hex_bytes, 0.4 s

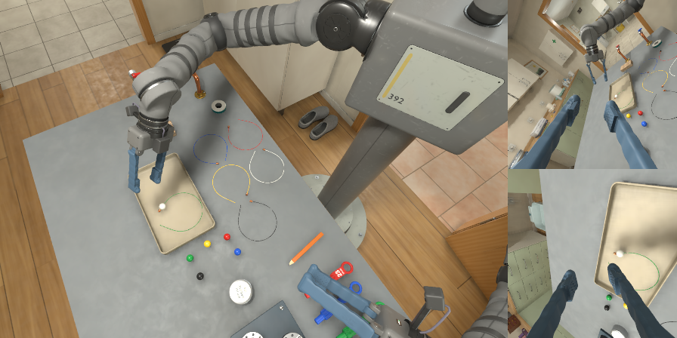R -265 656 298, -28 83 -48, 53 55 65, 50. L 116 514 46, -80 14 58, 41 84 36, 40. Camera 815, 2 89 46, 100 -3 0

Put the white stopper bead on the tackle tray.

7FC7DF73780080080098C8008007FF800800800AE1
